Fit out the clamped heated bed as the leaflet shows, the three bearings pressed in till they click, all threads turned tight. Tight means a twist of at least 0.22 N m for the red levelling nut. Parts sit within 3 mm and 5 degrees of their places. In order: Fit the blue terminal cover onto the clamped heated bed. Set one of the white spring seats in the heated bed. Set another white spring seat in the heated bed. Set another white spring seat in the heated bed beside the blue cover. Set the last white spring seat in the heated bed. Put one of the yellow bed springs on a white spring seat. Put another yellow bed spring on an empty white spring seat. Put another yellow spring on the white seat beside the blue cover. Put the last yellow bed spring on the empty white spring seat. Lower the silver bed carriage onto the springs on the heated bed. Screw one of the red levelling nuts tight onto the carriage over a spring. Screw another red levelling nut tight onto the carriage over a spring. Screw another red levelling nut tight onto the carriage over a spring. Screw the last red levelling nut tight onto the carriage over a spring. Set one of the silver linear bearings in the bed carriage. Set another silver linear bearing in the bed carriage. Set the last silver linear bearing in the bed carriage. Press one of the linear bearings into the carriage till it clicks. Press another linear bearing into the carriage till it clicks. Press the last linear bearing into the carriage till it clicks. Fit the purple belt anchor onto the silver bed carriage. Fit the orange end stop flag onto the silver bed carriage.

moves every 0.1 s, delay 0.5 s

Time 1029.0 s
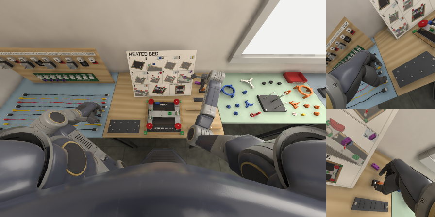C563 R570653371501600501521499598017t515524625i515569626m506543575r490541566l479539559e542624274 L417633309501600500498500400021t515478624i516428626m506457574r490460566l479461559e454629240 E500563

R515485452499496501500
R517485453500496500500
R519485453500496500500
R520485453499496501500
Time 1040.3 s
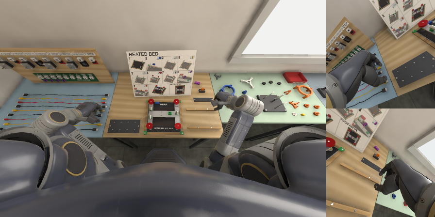C563 R580639324500600500507500600017t515524625i515569626m506543575r490541566l479539559e551630240 L417633309501600500498500400021t515478624i516428626m506457574r490460566l479461559e454629240 E500563

hold
hold
R497504513
R494507529500502501500
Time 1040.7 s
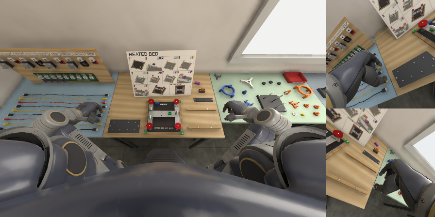C563 R586633308501600501502499600017t515524625i515569626m506543575r490541566l479539559e551629235 L417633309501600500498500400021t515478624i516428626m506457574r490460566l479461559e454629240 E500563

R492510541500504500500
R490512547500505500500
R489512549501504500500
R490512549501504499500e488498534
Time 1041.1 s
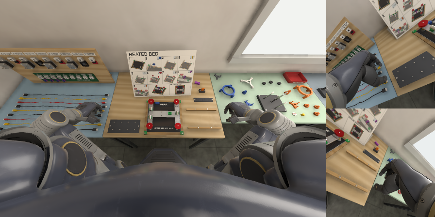C563 R587633307501600500502500600017t515524625i515569626m506543575r490541566l479539559e551629234 L417633309501600500498500400021t515478624i516428626m506457574r490460566l479461559e454629240 E500563

R490512549501505499500
R489512550501505500500
R490512550501504500500
R490512549501504500500
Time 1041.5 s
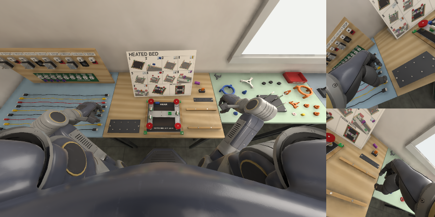C563 R584638323500600499507501600017t515524625i515569626m506543575r490541566l479539559e550630245 L417633309500600500498500400021t515478624i516428626m506457574r490460566l479461559e454629240 E500563

R490512549501505500500
R490512549500505499500
R490512549501505499500
R491513549501505500500
